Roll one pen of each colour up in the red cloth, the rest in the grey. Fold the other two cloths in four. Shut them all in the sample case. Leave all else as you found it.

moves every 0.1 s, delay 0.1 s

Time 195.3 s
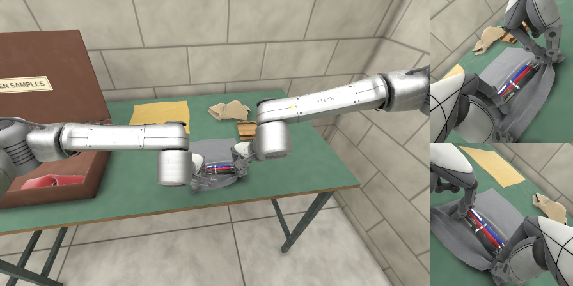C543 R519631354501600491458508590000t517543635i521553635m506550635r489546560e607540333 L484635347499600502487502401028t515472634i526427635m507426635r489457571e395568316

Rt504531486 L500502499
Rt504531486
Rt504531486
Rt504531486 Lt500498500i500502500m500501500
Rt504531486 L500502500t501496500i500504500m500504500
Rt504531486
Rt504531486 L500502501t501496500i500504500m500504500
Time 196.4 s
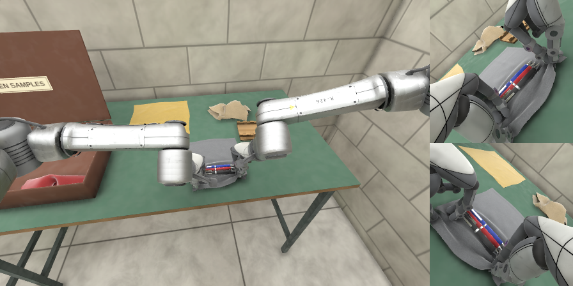C543 R519631355501600491458508591000t517543635i521553635m506550635r489546560e607540333 L485636348499600502487502401016t516467634i526435635m507434635r489457571e396568316

Rt504531486 Lt501496500m500504500
Rt504531486 L500502501t501496500i499505500m500504500
Rt504531486 L500502501t501496500i499505500m500504500
Rt504531486 L500502501t501496500i500505500m500504500
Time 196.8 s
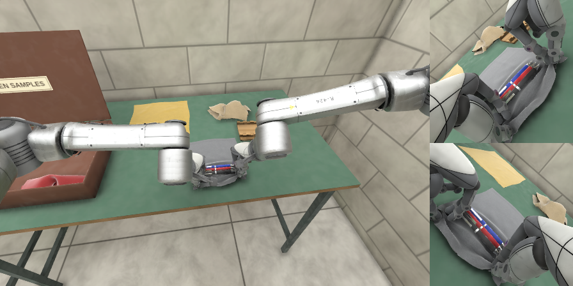C543 R519631355501600491458508590000t517543635i521553635m506550635r489546560e607540333 L485636348499600502487502401007t516462634i526440636m507439635r489457571e396568316

Rt504531486 Lt501496500i500505500m500504500
Rt504531486 Lt501496500i500505499m500505500
Rt504531486 Lt501496500i500506499m500505500
Rt504531486 Lt501495500m500505500
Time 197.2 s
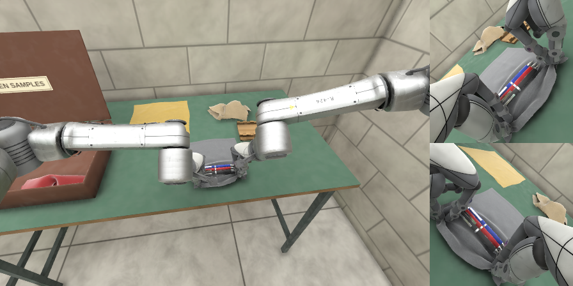C543 R519631355501600491458508591000t517543635i521553635m506550635r489546560e607540333 L485636348499600502487502401000t517459634i526446635m507444635r489457571e396568316

Rt504531486 Lt501495500m500505500
Rt504531486 Li499501499m500503499
Rt504531486 Lt502484495i497507498m499508496r500500499
Rt504531486 Lt503473489i496511495m498514492r500500497
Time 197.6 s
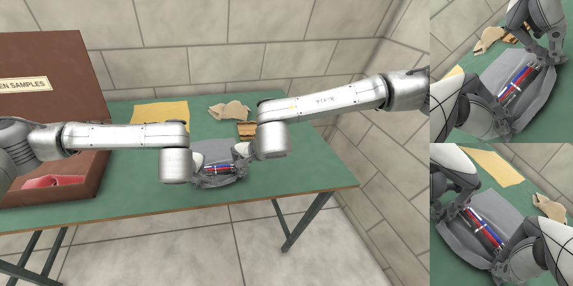C543 R519631355501600491458508591000t517543635i521553635m506550635r489546560e607540333 L485635349499600502487502401000t517458636i525449635m507445637r489457571e396568316

Rt504531486 Lt504466484i495513494m497517490
Rt504531486 Lt504468485r500500497
Rt504531486 Lt504470485r500500497
Rt504531486 L499501500t504470485i493511494r500500497
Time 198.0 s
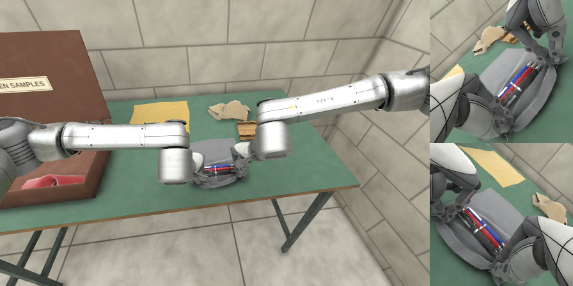C543 R519631355501600491458508591000t517543635i521553635m506550635r489546560e607540333 L485636348499600502487502401000t518455635i528451634m508447636r489457567e396568316

Rt504531486 L499499501t504470485r500500497
Rt504531486 L499497501498500499500t504470486m497515491r500499497
Rt504531486 L499494501495500499500t504470486r500499497
Rt504531486 L499493502493500499500t504470486r500499497
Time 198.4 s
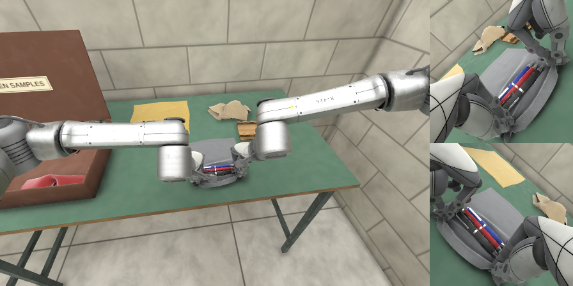C543 R519631354501600491458508590000t517543635i521553635m506550635r489546560e607540333 L484635349500600500487500401000t518455634i527451634m507447636r489456563e395568316

Rt504531486 L500492503493500499500t504470485r500499498
Rt504531486 L500493502495500499500t504470486
Rt504531486 Lt504470486r500498499
Rt504531486 Lt504470486
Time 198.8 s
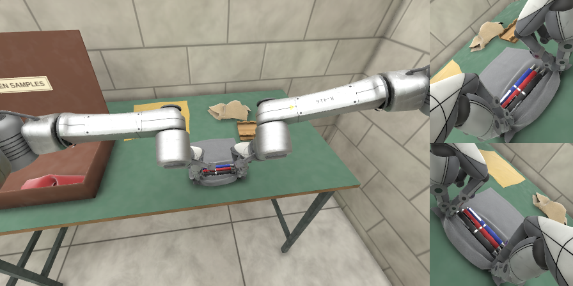C543 R519631354501600491458508591000t517543635i521553635m506550635r489546560e607540333 L484631350501600492487492401000t518455634i527451634m507447636r489455561e395565316

Rt504531486 Lt504470486
Rt504531486 Lt504470486
Rt504531486 Lt504470486
Rt504531486 Lt504470486
Rt504531486 Lt504470486
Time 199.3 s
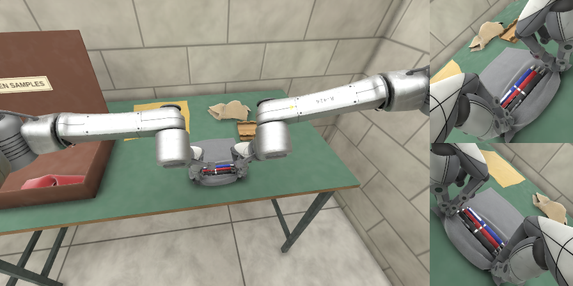C543 R519631354501600491458508591000t517543635i521553635m506550635r489546560e607540333 L484631350501600492487492401000t518455634i527451634m507447636r489453560e395565316

R500500500499500500500t504531486 L499499500498500500500t504470486
R501498503497500500500t504531486 L498497502496500500500t504470486
R501496506494500499500t504531486 L498495505494500499500t504470486
R500495508492500499500t504531486 L498495508492500499500t504470486
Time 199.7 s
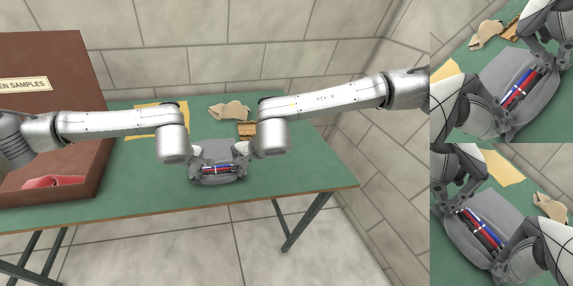C543 R519631355502599488458511590000t517543635i521553635m506550635r489546560e607540333 L484631350502599488487488402000t518455634i527451634m507447636r489453560e394564316

R499495509490500499500t504531486 L498496509490500499500t504470486
R499496510490500499500t504531486 L498496509489500498500t504470486
R499498510490500499500t504531486 L498497510489500498500t504470486
R498499510489500499500t504531486 L498499511490500499500t504470486
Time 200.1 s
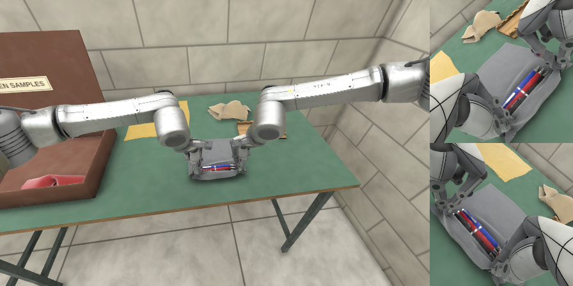C543 R519629359504597474459525588000t517543635i521553635m506550635r489546560e606538334 L483628354504596473486474404000t518455634i527451634m507447636r489453560e395563316

R498500511489500499500t504531485 L499501511490500499500t504470486
R499501512490500499500t504531485 L499502511490500498500t504470486
R499502512490500499500t504531485 L498503512490500498500t504470486
R498503512490500499500t504531486 L498503512490500499500t504470486
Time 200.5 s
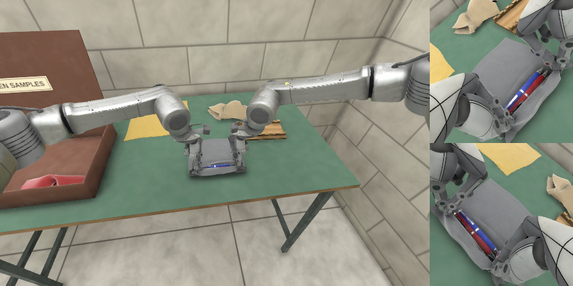C543 R518628363506591459459539582000t517543635i521553635m506551635r489546560e603540336 L482628358506591459486460409000t518455634i527451634m507447636r489453560e397564317

R498504512490500499500t504531486e487510508 L498503512491500499500t504470486
R499505512491501499500t504531485 L498505512492500499500t504470486
R499506511492501499500t504531485 L498506510492500499500t504470486
R499506510493500499500t504531485 L498507510493499499500t504470486
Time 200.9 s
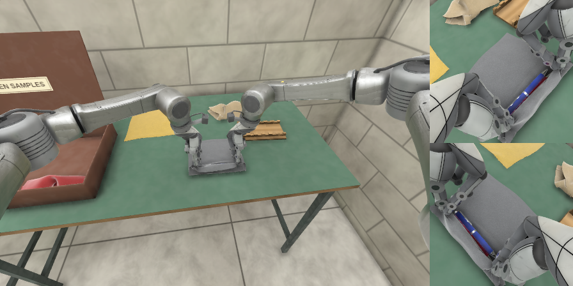C543 R518630368507584447461552576000t517543635i521553635m507551635r489546560e598545339 L482630363508584447485448416000t518455634i527451634m507447636r489453560e401567319

R499506510495500499500t504531485 L499506510495500499500t504470486
R498506510497500499500t504531485 L498506510497500500500t504470486
R499506509498500500500t504531485 L499505508498500500500t504470486
R499505507499500500500t504531485 L499505507499500500500t504470486
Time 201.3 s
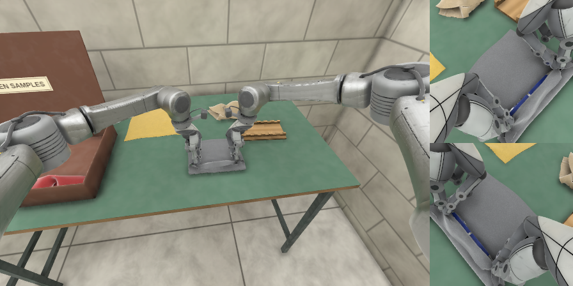C543 R517632373509580441461558572000t517544635i521553635m507551635r489546560e593550341 L481632367509580441484442420000t518455634i527451634m507447636r489453560e406570320

R499504506499500500500t504531485 L499504506499500500500t504470486
R499503504t504531485 L499503505t504470486
R500502502t504531485 Lt504470486
Rt504531485 Lt504470486
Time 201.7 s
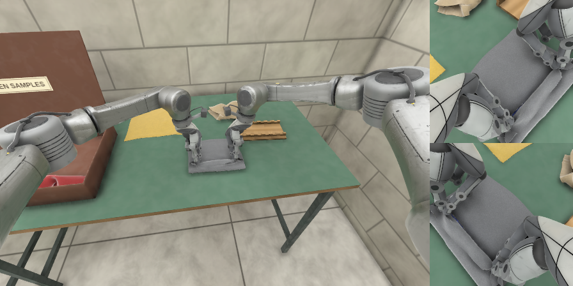C543 R517634375509579439461559571000t517544635i521553635m507551635r489546560e590552342 L481634370509579439484441421000t518455634i527451634m507447636r489453560e409571321

Rt504531485 L500500499500500500500t504470486
Rt504531485 Lt504470486
Rt504531485 Lt504470486
R499500500t503527488i501487495m499489493r500500501 Lt503474488i495508496m498512492r500500501
Rt501511495i503497498m500502498r500499505 L499500500t500491495i498497500m499499497r500502505
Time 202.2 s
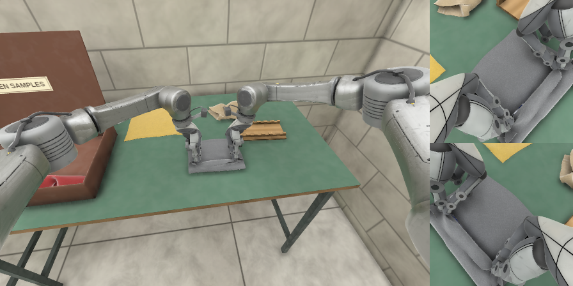C543 R517634375509579439461559571000t517544635i521553635m506551635r489546560e590552342 L481634370509579439484441421000t518455634i527451634m507447636r489453560e409571321

R500499500t498492499i504514500m501515500r500499506 Lt498510499i499483502m500485500r500503507
R500499500t497484500i502519500m501519501r500497508 L500499500t497518501i499481501m501481501r500501506
R500499500t497481501m501519501r500498507 L500498500t497520502i500485501m500482501r500501506
R500498500501500500500t498489501i500510500 L500498500501500500500t498511501i499490500m500492500
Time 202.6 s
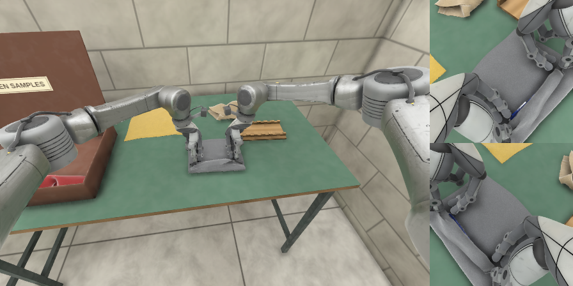C543 R516633376509579439461559571016t516534634i526567635m507566635r489544568e590552342 L481633371509579439484441421017t516466634i527433636m507431636r489456567e409571321

R500498500502500500500t499497500 L500499500502500500500r500501503
R499499500502500500500m500503501 L500499500503500500500m500498500
R499498501503500500500 L499498501503500500500m500499500
R500497501504500500500m499500500 L499497501504500501500t500499500
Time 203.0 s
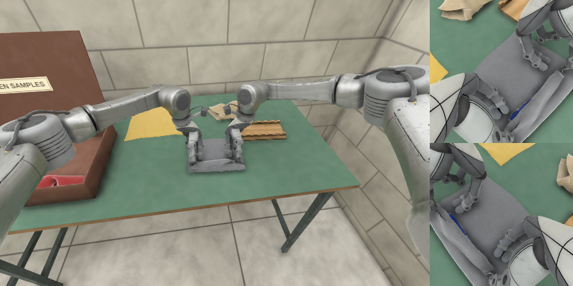C543 R516633376509580441461557572029t515528634i525573636m507574635r489543571e590551342 L481633371509581442484443419030t515473634i526427636m507426635r489457571e408570321

R500497501504500501500m500499500 L500497501504500501500m500501500
hold
hold
hold
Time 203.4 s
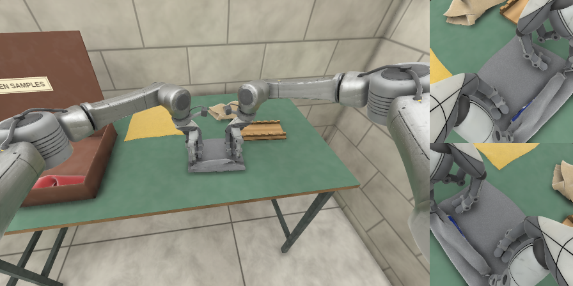C543 R516632377508583445461554575029t515528634i525573636m507573635r489543571e592550341 L480632372508583445485446417029t515472635i526427636m507427635r489457571e407569321

R499496502504500500500 L499497502504500500500
R499492506508500500500 L499492506508500501500
R499489510512500501500 L499489510511500501500
R499491513514500502500 L498491513514500502500
